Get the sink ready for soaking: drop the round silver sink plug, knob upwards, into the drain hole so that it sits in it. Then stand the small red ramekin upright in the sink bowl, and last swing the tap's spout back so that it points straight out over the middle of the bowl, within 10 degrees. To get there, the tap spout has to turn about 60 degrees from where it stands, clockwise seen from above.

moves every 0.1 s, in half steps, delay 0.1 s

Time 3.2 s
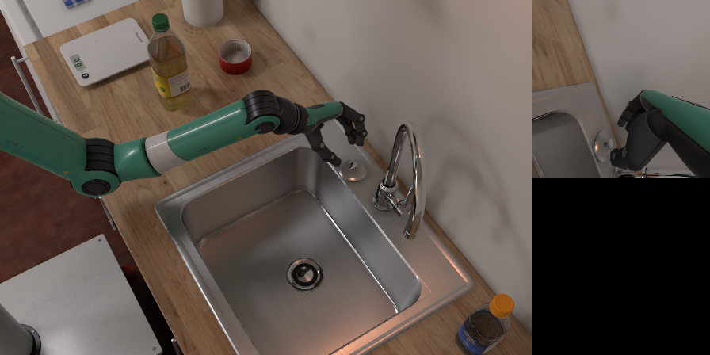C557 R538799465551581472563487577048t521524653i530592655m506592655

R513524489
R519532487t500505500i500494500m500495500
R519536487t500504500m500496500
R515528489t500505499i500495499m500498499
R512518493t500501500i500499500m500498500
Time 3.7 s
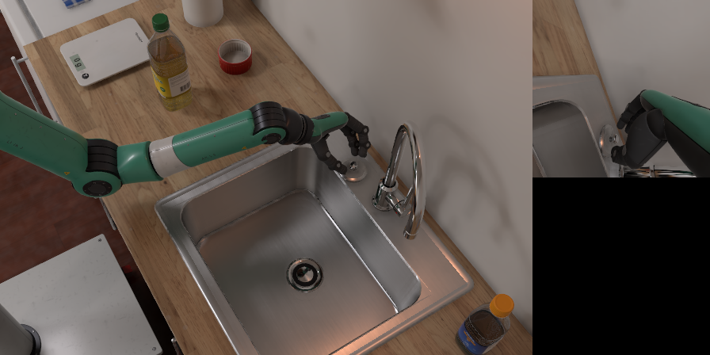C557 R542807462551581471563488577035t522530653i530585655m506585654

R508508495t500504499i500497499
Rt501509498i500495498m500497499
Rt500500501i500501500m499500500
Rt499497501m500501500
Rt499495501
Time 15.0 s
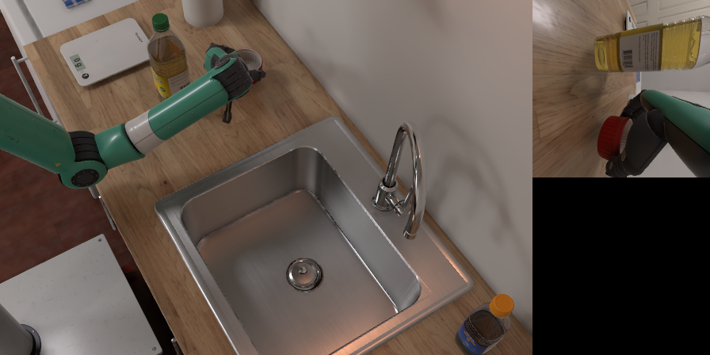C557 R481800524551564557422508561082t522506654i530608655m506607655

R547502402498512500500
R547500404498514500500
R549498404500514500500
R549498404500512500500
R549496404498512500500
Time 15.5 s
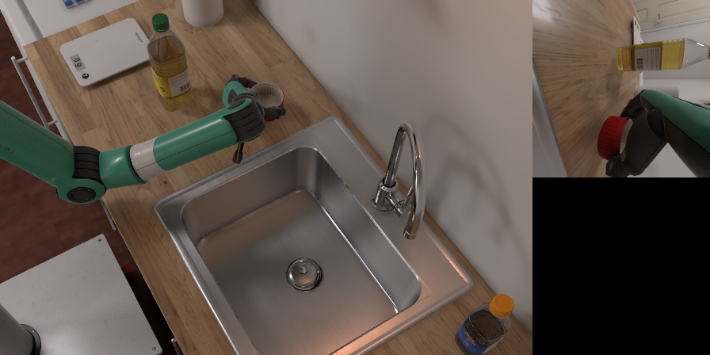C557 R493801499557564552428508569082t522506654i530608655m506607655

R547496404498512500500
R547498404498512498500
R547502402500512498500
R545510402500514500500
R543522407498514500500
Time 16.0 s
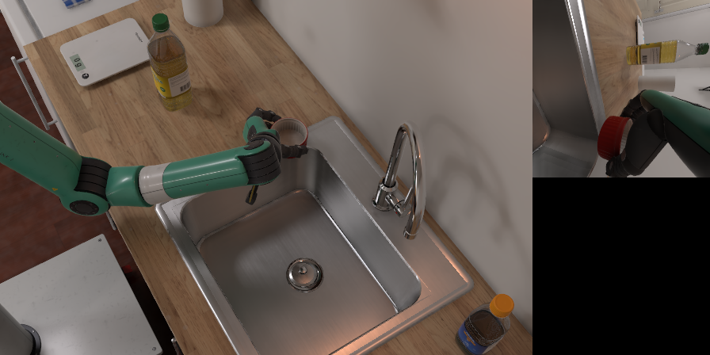C557 R507801472563564545436508577082t522506654i530608655m506607655

R534544417498516500500
R527566428498516500500
R514586445498516500500
R505598458500518500500t498518500m501492499
R498604470500516500500
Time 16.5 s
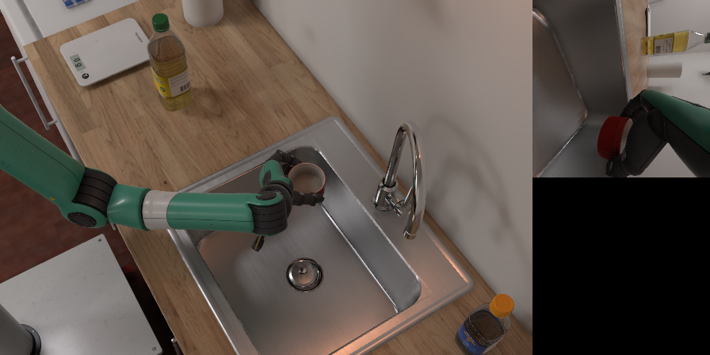C557 R516816450568564536447508585082t522506654i530608655m506607655

R496604478498514498500
R495598486498512498500
R495588490498510500500
R498566494
R498542498500504500500
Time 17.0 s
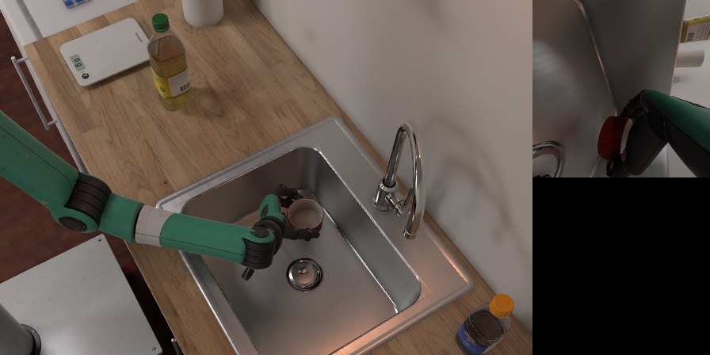C557 R515845443572564527458509590082t520505654i530608655m506607655

R498524500t501518500
R498516502
hold
R500500500
hold
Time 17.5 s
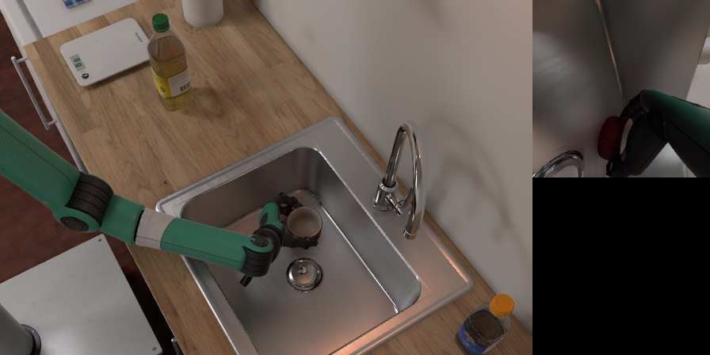C557 R515850443572564526459509591082t521505654i530608655m506607655

hold
Rt500509500i500495500m500496499
R500498500t500501500i500500501m500499500
Rt500499500i500501500m500501500
R498496500t500499500i500502500m500502500
R494488500t500498500i500502500m500502500
R490476499t499498500i500503500m500503500
R486458495t499491500i500509500m500511500
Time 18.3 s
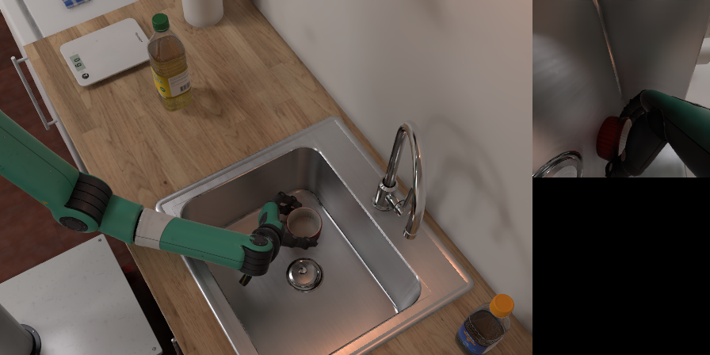C557 R515849443572564526460509591087t522503653i530610655m506610655

R483442491t500490500i500510500m500511500
R499430484504504500500t500494500
R516432479506506500500t501499500
R517456487504504498500
R508484495t500501500
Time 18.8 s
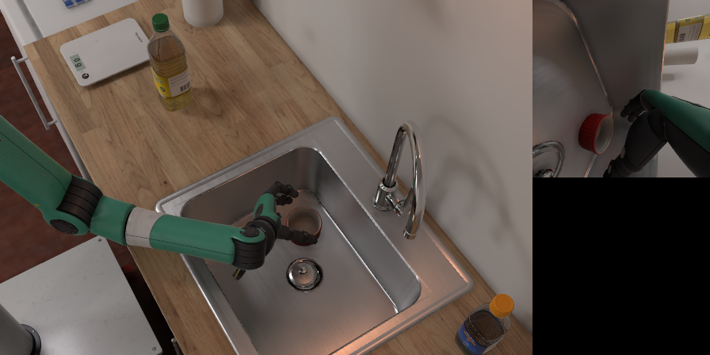C557 R514832439573563525462507592107t521494654i531621655m506621655

hold
hold
R518466479502506500500t500501500m500498500
R537432457504510498500t500507500i499494500m500492500
R546418446504512498500t500510500i499490500m500488500
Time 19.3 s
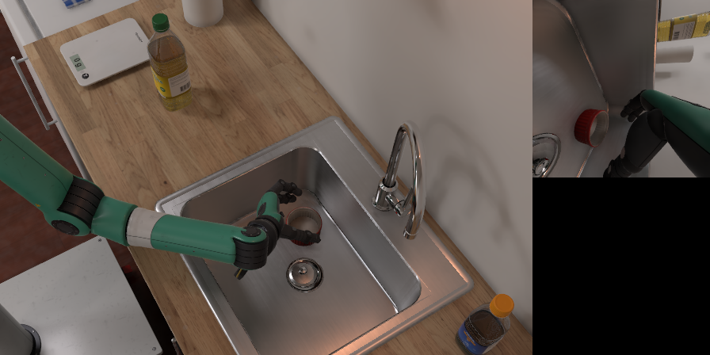C557 R516828437574562524464506593106t522495654i531621655m506621655

R546420446504512498500t500510499i500491499m500488500
R546420443504512496500t500509499i500492499m500488500
R544420443502512496500t500510500i500491500m500488500
R542420445502514498500t500512500i500488500m500488500
R542418445502514498500t500511500i500488500m500489500
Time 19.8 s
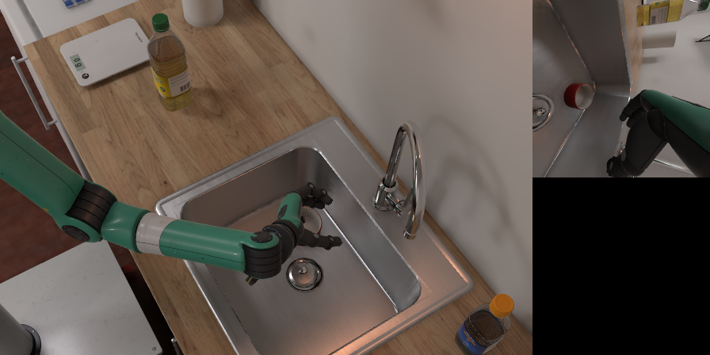C557 R530804420579559517477504597071t522511653i530605655m506600655

R542418445500514498500t500510500i500489500m500495500
R542418445500514498500t500502500i500495500m500497500
R540416449502512498500t500502500i500496500
R542414449502512498500t500503500
R545414453502514498500t500501500i500498500m500499500
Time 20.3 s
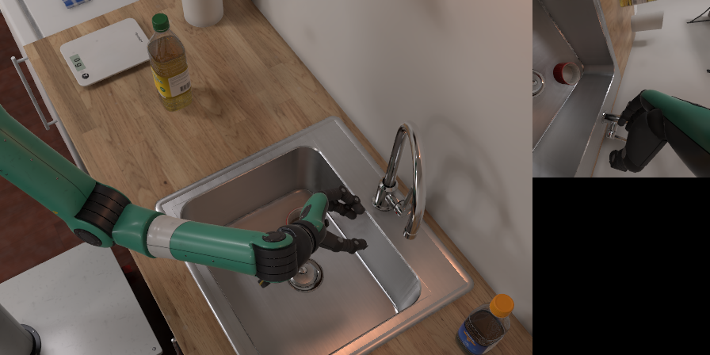C557 R540783406581558508488503599052t522520653i530593655m506592655

R547414456502514498500t500507499i500494499m500497499
R551420462502514500500t500501500i500499500m499499500
R556430470502512500500t500501500i500501500m499501500
R551454484502508500500
R540478493m500501500
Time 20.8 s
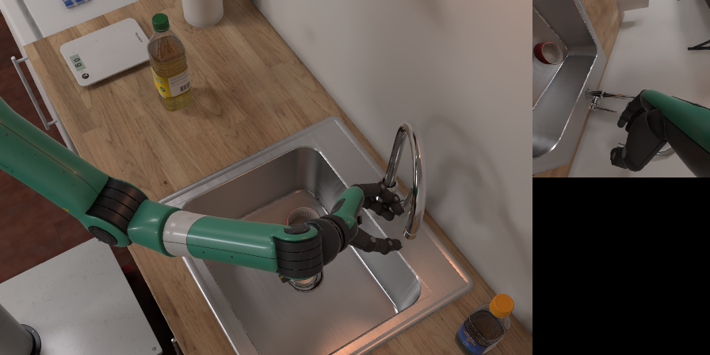C557 R556759394582558499500500600046t522524653i530591655m505591654

R522492498
R508498499
hold
hold
Rt500503500i500497500m500497500
Rt500508500i500492500m500491500
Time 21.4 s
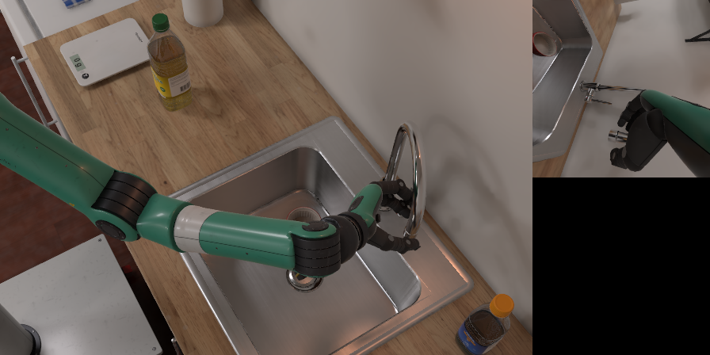C557 R560758393582558499501500600047t522524653i530592655m506592655

Rt500512500i500488500m500488500
Rt500511500i500488500m500488500
Rt500510500i500489500m500489500
Rt500508500i500494500m500495500
Rt500499499i500499499m500500499
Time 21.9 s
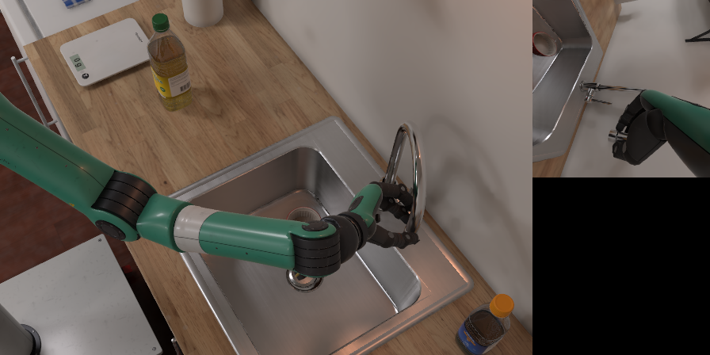C557 R560758393582558499501500600020t522537653i530578655m506577655

Rt500504498i500496498m500500499
Rt500508497i500493497m500498498
Rt501510497m500497499
R498498500500502500500t501510498i500492498m501496499
R488498501500506500500
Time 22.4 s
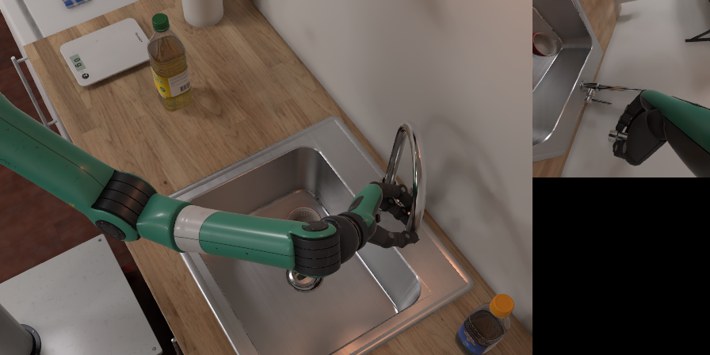C557 R560758393582558498502500600017t522538653i530576654m506576654

R474498504500512498500
R458500507500520500500m500497499
R445500512500526500500
R437500519500528500500
R435500523500530500500
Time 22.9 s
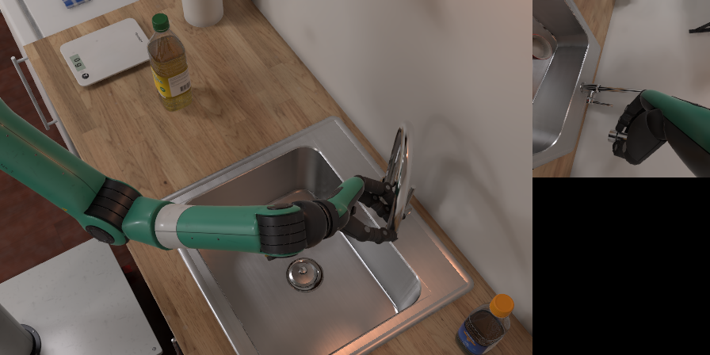C557 R548758395580558482522500598017t522538653i530576654m506576654

R438500529500530500500
R440500532500530500500
R443500538500532500500
R445500542500532500500
R449500546500530500500
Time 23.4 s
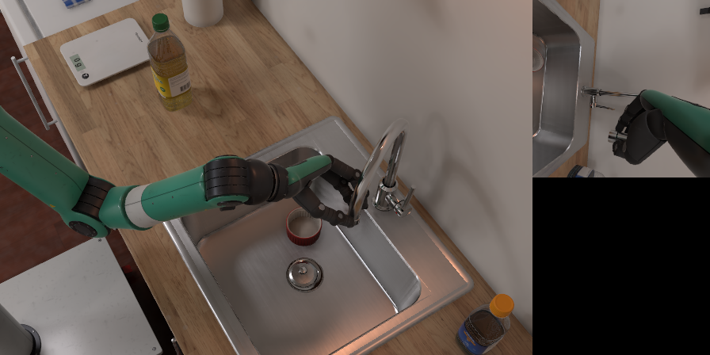C557 R531758404571558459550500587017t522539653i530576655m506576655

R453500550498530500500
R458500551498530500500
R464500551500528500500
R473500540500522500500
R484500527500514500500
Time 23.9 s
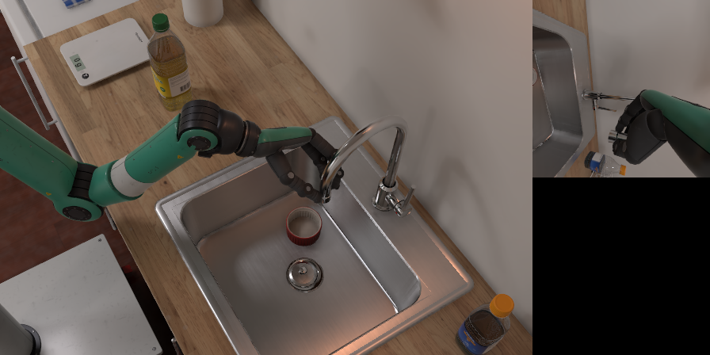C557 R520758416558557442571500570017t523539653i530576655m506577655

R493500513
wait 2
R498500500t500506498i499495498
Rt500502499i500498499m500499499
R498500502t500499500i500501500m500501500
R496500502t500498500m500501500
R489500509t500498500i500501500m500502500
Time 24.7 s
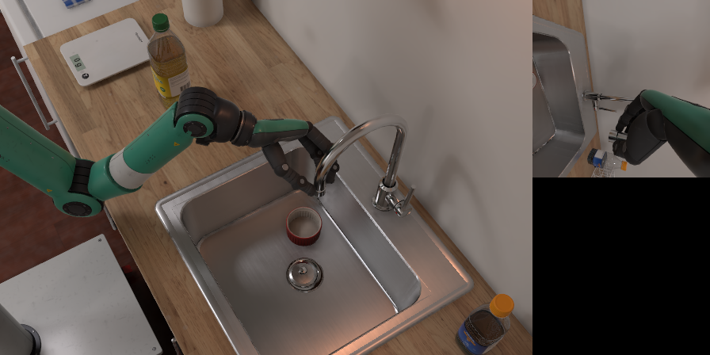C557 R519758418556557440573500568019t522539653i530577655m506578655

R479500520t500497500i500502500m500502500
R464500533t500494500i500506500m500506499
R449500542t500489500i500511500m500511499
R437500547t499485501i500515500m500515500
R435500543t499482501i500517500m500516500
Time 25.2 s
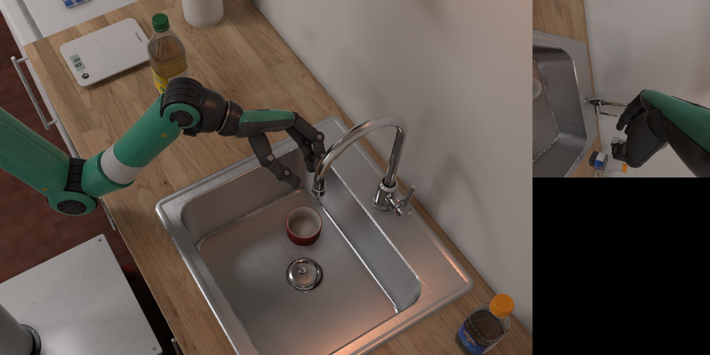C557 R509758426556557441573500569037t522530653i530586655m506588654

R446500530t499481500i500518500m500516500
R463500519t500482500i500517500m500516500
R481500509t500489500
hold
hold
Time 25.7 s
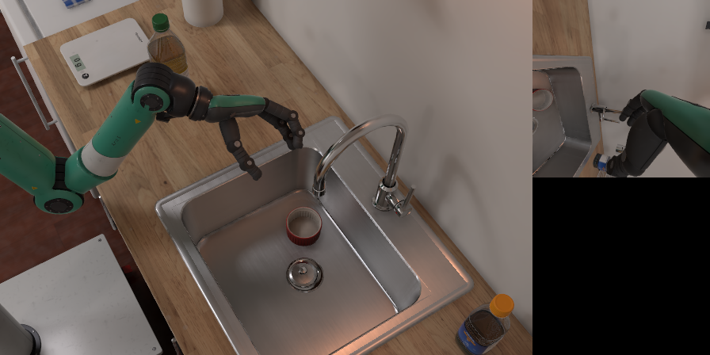C557 R498758432557557441573500569085t521505654i530610655m506611655

hold
hold
hold
hold
hold
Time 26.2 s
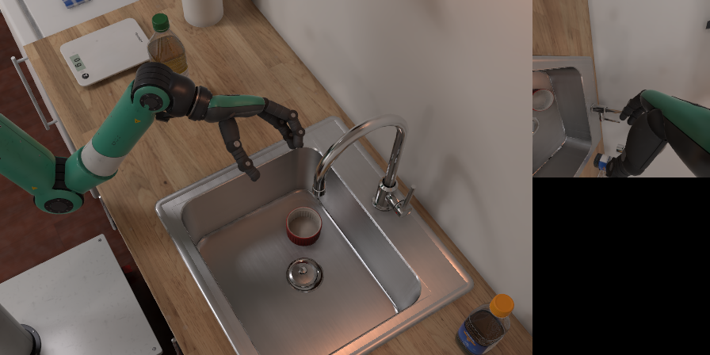C557 R498758432556557441573500569086t521504654i530611655m506611655

hold
hold
hold
hold
hold
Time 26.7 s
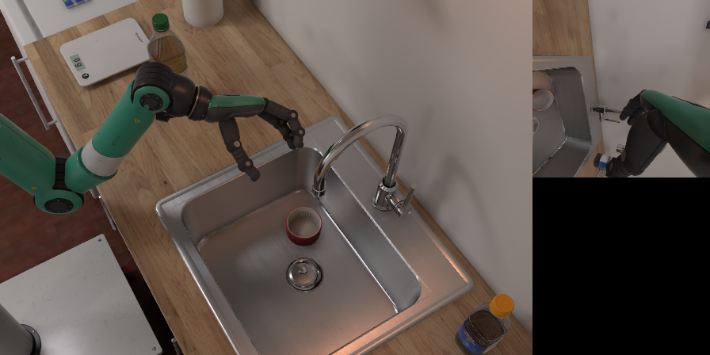C557 R498758432556557441573500569086t521504654i530611655m506611655

done
